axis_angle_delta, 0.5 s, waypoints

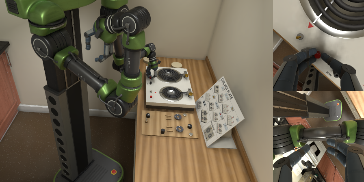R 303 -213 1598, -47 -1 -88, 88 0 -47, 40, tips 0 -29 145, 12 28 146, -12 28 146. L 150 632 949, -7 2 -100, 94 -33 -7, 10, tips 0 15 145, 12 -12 147, -12 -12 147. Base. Camera 830 -824 2049, -38 69 -62, 85 52 6

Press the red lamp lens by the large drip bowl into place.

right position: 0.0 0.0 0.0; rotation: 0.87 0.49 -0.04 0.1; gripper: 4.0; thumb: 0.0 0.0 0.0; index: 0.0 0.0 0.0; middle: 0.0 0.0 0.0
left position: 0.0 -0.1 0.6; gripper: 1.5; thumb: 0.0 0.3 0.0; index: 0.0 -0.3 0.0; middle: 0.0 -0.4 0.0
base: 0.0 0.0 0.0
